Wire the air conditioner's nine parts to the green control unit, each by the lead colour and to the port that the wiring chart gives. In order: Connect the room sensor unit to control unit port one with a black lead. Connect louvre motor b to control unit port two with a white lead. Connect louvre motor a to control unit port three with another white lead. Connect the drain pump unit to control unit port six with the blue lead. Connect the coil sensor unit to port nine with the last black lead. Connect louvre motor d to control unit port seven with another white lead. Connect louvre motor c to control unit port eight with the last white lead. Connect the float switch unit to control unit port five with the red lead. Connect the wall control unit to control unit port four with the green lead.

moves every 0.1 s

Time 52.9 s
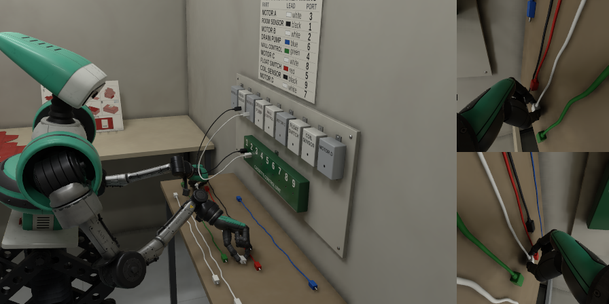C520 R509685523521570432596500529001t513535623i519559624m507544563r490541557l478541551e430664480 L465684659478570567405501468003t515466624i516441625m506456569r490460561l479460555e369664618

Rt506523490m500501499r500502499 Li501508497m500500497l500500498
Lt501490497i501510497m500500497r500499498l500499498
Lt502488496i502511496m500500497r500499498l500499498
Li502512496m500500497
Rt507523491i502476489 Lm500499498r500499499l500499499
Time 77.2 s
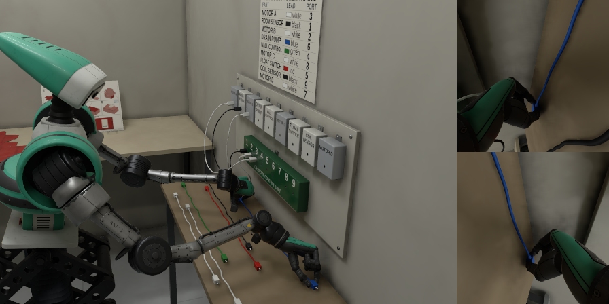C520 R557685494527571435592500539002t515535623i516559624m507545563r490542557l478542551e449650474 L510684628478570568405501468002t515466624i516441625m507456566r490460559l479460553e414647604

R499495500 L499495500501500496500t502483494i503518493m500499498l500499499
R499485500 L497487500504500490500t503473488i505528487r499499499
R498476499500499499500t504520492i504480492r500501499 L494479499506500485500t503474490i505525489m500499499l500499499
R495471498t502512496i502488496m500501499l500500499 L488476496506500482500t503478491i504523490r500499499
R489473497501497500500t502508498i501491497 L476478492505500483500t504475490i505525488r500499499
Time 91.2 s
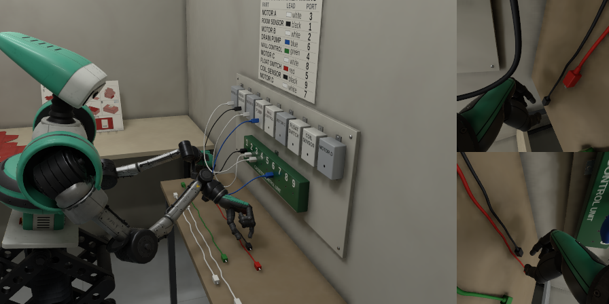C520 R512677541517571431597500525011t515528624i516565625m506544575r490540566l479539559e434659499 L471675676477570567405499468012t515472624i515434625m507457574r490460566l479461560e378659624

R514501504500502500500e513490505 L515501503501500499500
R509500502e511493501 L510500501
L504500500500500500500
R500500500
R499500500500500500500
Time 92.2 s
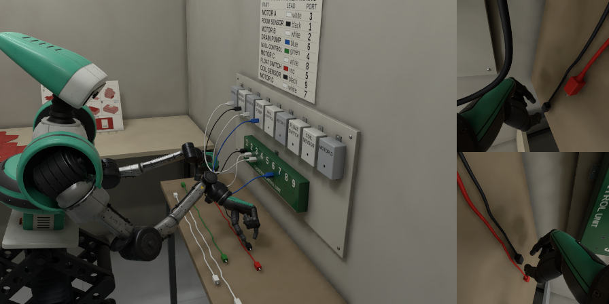C520 R516679543521570432595501530011t515528624i516565625m506544575r490540566l479539559e437657499 L475678678479570568405500470012t515472624i515434625m507457574r490460566l479461560e381658624

R499513500500495500500 L498513503
R500514500500498500500 L499514501
R500512500 L499512500
R502508501 L500507500
R505503502 L500503500
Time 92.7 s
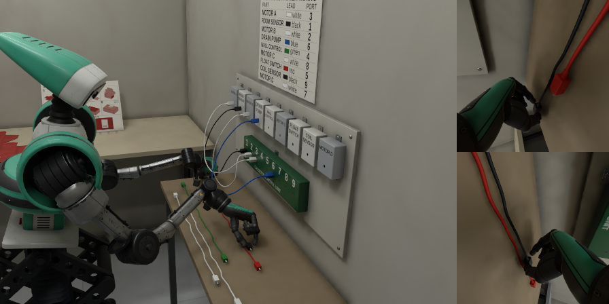C520 R516685543523570433594501533011t515528624i516565625m506544575r490540566l479539559e436659497 L474683679479570568404500470012t515472624i515434625m507457574r490460566l479461560e379659623

R506502502 L500502500
R503503501 L500503500
hold
L500501499
hold
Rt501500501 Li500501500
Ri499501501 Li500502500
Rt501504500i500497500 Lt501496500i501506500
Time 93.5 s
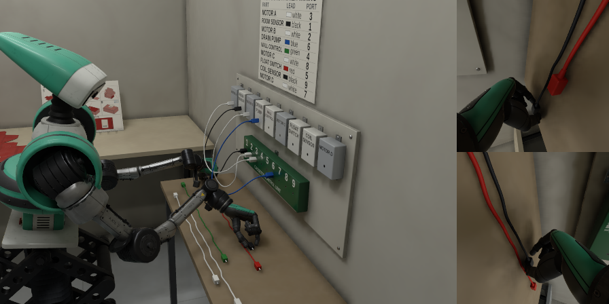C520 R517685544523570433594501533012t514528624i515566625m506544575r490540566l479539559e436658498 L474684679479570568404500470012t514472624i515434626m507457574r490460566l479461560e379659623

Rt501505500i500496500
Rt501506500i500494500 Li501507499
Rt501503500i500497500 Lt500497500
Rt502510497i501491497m500500499r500500499 Lt500497501
Rt502502500i500499500r499500500 Lt500499500
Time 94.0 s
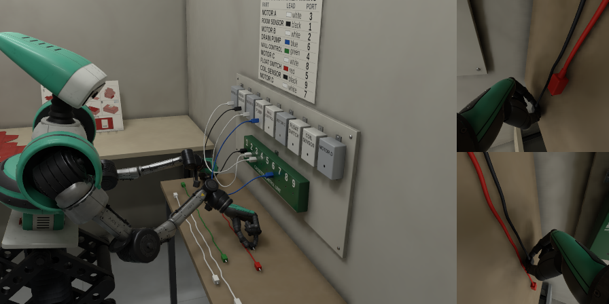C520 R517686544523570433594501533005t513532625i516559625m506544574r490540566l479539559e436658498 L474684678479570568404500471005t515468624i515439625m507457574r490460566l479461560e379659623

Rt502508498i501494498r500500499 Lt501489496i502513495m500500498r500500498l500500499
Rt503516495i502486495m500500497r500500497l500500498 Lt503479492i504523491m500500497r500500497l501500497
Rt504523491i504479491l501500497 Lt503478491i505524490m500500497
Rt504521492i503481492m500500497r500500497 Lt503476490i505526488m500500497r500500497l501499497
Rt504520493i503482493m500500497r500500497l501501498 Lt503477490i505524489m500500497r500500497
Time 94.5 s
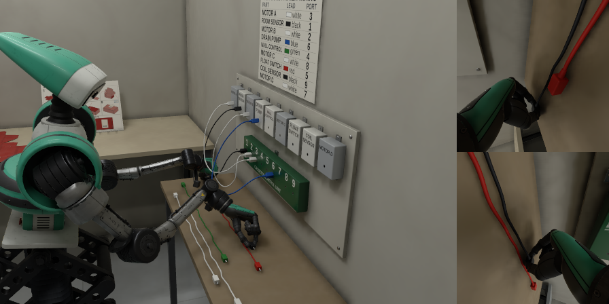C520 R517686544523570433594501533002t513534624i516558625m506544571r490540563l479539557e436658498 L475684678479570568404500471002t515466624i516442625m507457571r490460563l479461557e379659623

Rm500500497l501501498 Lt503478491i505523490m500500497l500500498
Rt504519493m500500497r500500497l500500498 Lt502480492i504522491m500500497r500500497l500500498
Rt504517494i503483494m500500497l500500498 Lt502482493i504520492m500500497l500500498
Ri503484494m500500497r500501497l500500498 Lt502483494i503519493m500500497r500499497l500499498
Rt503515495i502485495m500500497l500501498 Lt502485495i502517493m500500497l500499498
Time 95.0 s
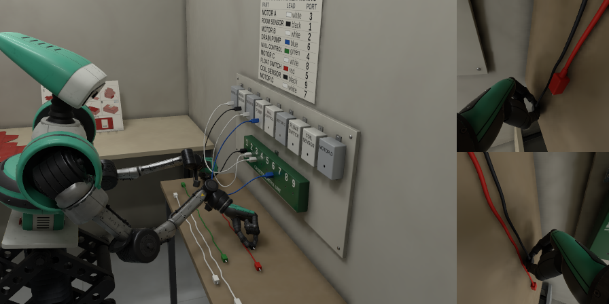C520 R517686544523570433594500533002t513534624i516558625m507544566r490541558l479540553e436658498 L474684678479570568404500470002t515466623i516441625m507456565r491459558l479459553e379659623

Rt503514496i502487495m500500497r500501498l500501498 L500502500t502487496i501516494r499499498l500499498
Rt504522492i504479491r500501499 Lt503479491i504523489m500499498r499499499
Rt505528488i505474487l500501499 Lt504475489i505526487
Rt505528488i503473487m500501499r499501499 Lt504473489i505528487r500498499
Rt507527488i500473486r499501499
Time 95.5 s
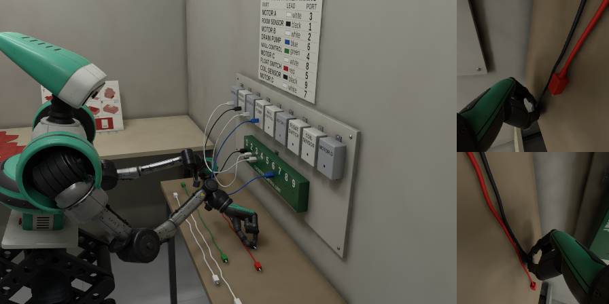C520 R517685544523570433594500533000t510536623i518558625m507545563r490542557l478542551e436658498 L474684678479570568404501471002t514466623i517442625m507455563r490458557l478459551e379659623

Ri503473487
hold
Rt510528488r500501499 Lt505472488
hold
hold
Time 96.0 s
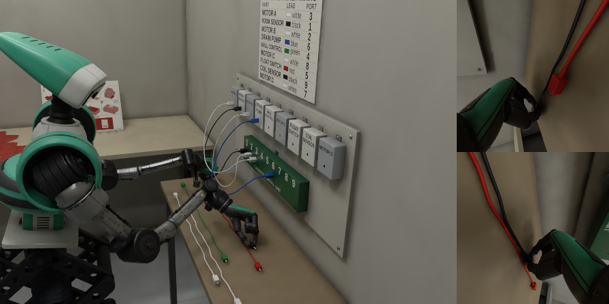C520 R517685544523570433594500533001t511535624i517558625m507545563r490543556l478542551e436658498 L474684678479570568404500471002t514466624i516442625m507455563r490457556l478459551e379659623

R500491500t510526489i504475488 L498492500502500493500t505475490i505525488
R499481499t510524490i504477489 L496483499505500486500t504476491i504524489
R495473498t509523491i503478490 L491476498506500482500t504480493i504520492
R488473496501500500500t507523491i504478491 L485475495506500481500t503479492i503521491
R474475492503499500500t504523491i504479491 L471478491506500482500t504479492i500522490
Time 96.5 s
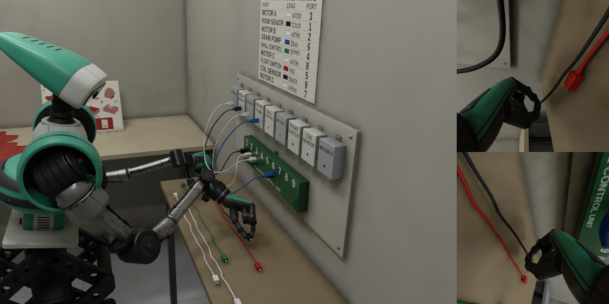C520 R515676543523571433594500533002t516535624i518558625m507545563r490543556l478542551e436658497 L472676677496568573407524472001t514465623i524443626m507455563r490457556l478459551e368662621

R460478487505499500500t503522492 L458483487505500485500
R450482483507498500500i503479491e478517474 L449488484504500488500t508481493
R449485481507498500500e477515471 L447492481503500491500t509480493i502521491
R457486478506495499500t502521492 L450496473502501492500
R469484474506493499500 L456499465501502491500t503480493i504519492
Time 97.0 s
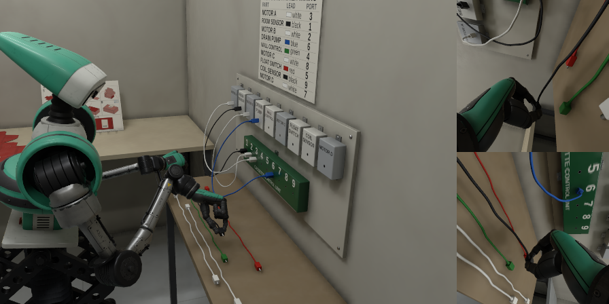C520 R492667535528578444592495539002t516534624i516558625m507545563r490543556l478542551e426666483 L448670667511563577414545476003t519467624i516443625m507455563r490457556l478459551e338662612

R486481469505490499500 L466501457501502491500t500479492e455494457
R501479467504487498500 L475502450500502490500e464493453
R514478467503485497500 L484504446499503490500i498521490
R522476467503484496500 L491505444499504490500e477490462
R528476468503484496500 L497505443499505491500t506480493i496521490e483490478
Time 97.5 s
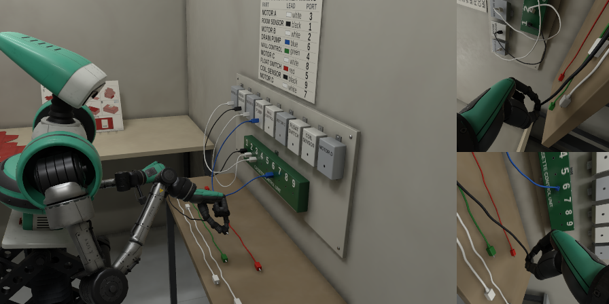C520 R494656519543580458580487559002t516535624i516559625m507545563r490543556l478542551e422665462 L437671642527560576423560480000t513465623i526444625m507455563r490457556l478459551e320658589

R530476470502484495500 L502504443499506491500t509481493i495521490e487492484
R528475473502485496500t501521492 L506501444499508493500
R525474477503485496500 L509497444500510495500t510480492i501519491
R522474481503485496500 L512493445501511496500t504479492i503517493
R519475484503486497500 L514490446501512498500
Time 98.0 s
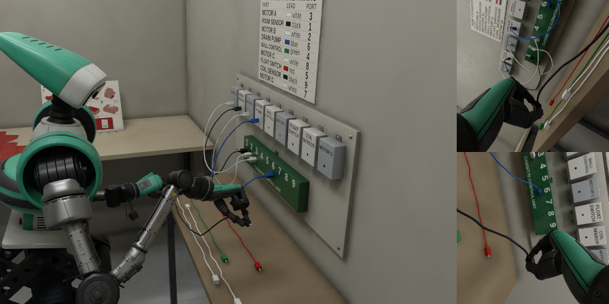C520 R509643507558578476559479578002t514535624i516559625m507545563r490543556l478542551e424657446 L441671612544556570428569491002t522466624i516443625m507455563r490457556l478459551e316655583

R516474487503487497500 L517487448502514499500t498480493i503518493
R514475490504487497500 L519485449503515500500e511509509
R512475493504488498500 L520483450503516501500e516512513
R511475495503489498500 L521482451504516501500
R509475496503489498500 L523480453504517502500t498481493i504520492e523514504
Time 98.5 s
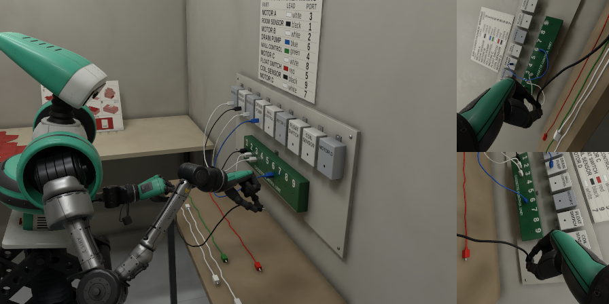C520 R516629503565576495540472588002t513535624i516559625m507545563r490543556l478542551e429651440 L451663586561553560428568513002t521466624i516442625m507455563r490457556l478459551e322660585

R507476497503489498500 L524479453504517503500e530517509
R505475498503489498500 L524477454505518503500e534517508
R505475500503490498500 L525477455505519503500i500522490e543518513
R504476501503490499500 L526475456505519503500e553517519
R504477502503490499500 L526476456505519503500e561514519
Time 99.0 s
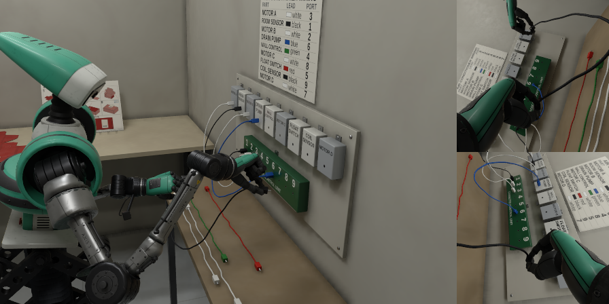C520 R519616503567574511521467592002t513535624i516559625m507545563r490543556l478542551e436645439 L465651562573552544432562540002t515465624i521442626m507455563r490457556l478459551e342669590

R504477502504490499500 L528476457505519504500t505481493e569509521
R505477503504490498500 L529476457506519504500e578502524
R506477503503490498500 L531476459506519504500e580493522
R507478504503490499500 L534478461506519504500
R508478504504490499500 L537478463505520504500t506481493e572478511
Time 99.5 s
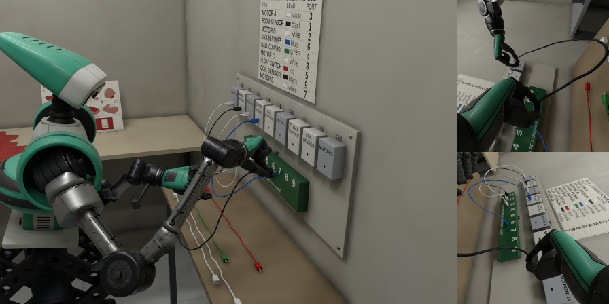C520 R522603505564571529502460592002t513535624i516559625m507545563r490543556l478542551e444639441 L483638538581554523447551568002t515465624i521442626m507455563r490457556l478459551e380668598

R510479504504490498500 L540479466505519504500e571469514
R513482506504490498500 L545483472506518505500e565463512
R516486507504490498500 L550486479506517505500t507481493i499522490e556461506
R519491508504491498500 L554490488505514505500e547461505
R522495508503492498500 L556495498504511505500i501521491
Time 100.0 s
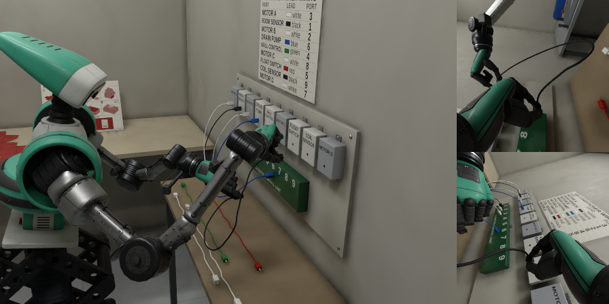C520 R530596509560566545485454588002t513535624i516559625m507545563r490543556l478542551e453634448 L508632527580560506464539585002t522466624i516443625m507455563r490457556l478459551e411651602

R523499509503493498500 L556500506503509505500t501480492i504519492
R522502509503494498500 L554503512503507505500
R518503508503496499500 L546503513503504504500t497480493
R515502507502497499500 L536502511502503502500i501521491
R511502504501498499500 L526502509501502502500
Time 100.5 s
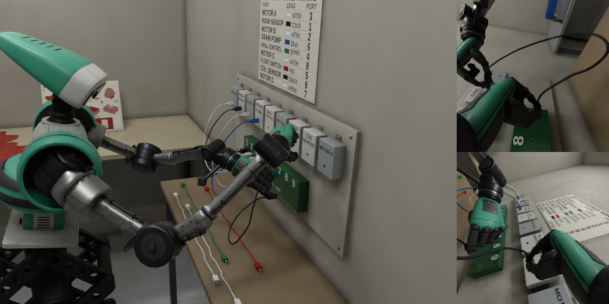C520 R540597514557563553476451584002t513535624i516559625m507545563r490543556l478542551e459630456 L531634532575566502469533589002t519466624i516442625m507455563r490457556l478459551e424634602

R508501504501499499500 L520501507501502501500
R506501503501499499500 L517501506501501501500t501483494i503516494
R506500502501499499500 L515501505501501501500t500489497i502510497l500499499
R504500501 L509501503t499492497i501508497
Li501509497
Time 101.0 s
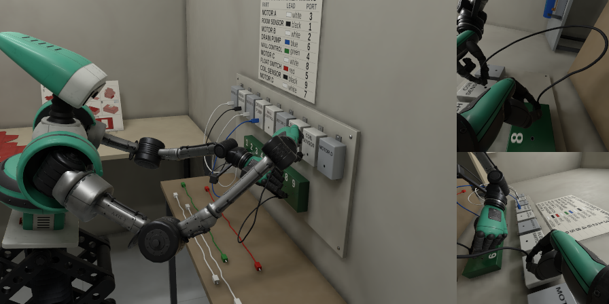C520 R544597515556561555474450582002t513535624i516559625m507545563r490543556l478542551e461628458 L538635534574567502470531590003t519467624i516442625m507455563r490457556l478458550e428628600

hold
L499499500
hold
hold
R500500500500503499500 L501500501502505496500t499491498
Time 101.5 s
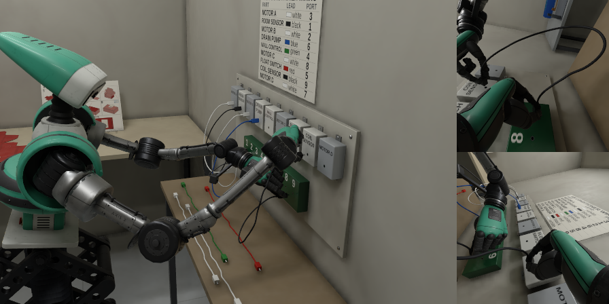C520 R543597515557561555474450583002t513535624i516559625m507545563r490543556l478542551e460628458 L538634534574567501471531591004t518467624i516442625m507455563r490457556l478458550e428628600

R501500501500506498500 L503499502503508492500
R501500501 L504499503502506494500t499490497i502510496
R502499501 L503498502t499491498i501509497
R503500500 L503498501
R503500501 L503499501t500491497
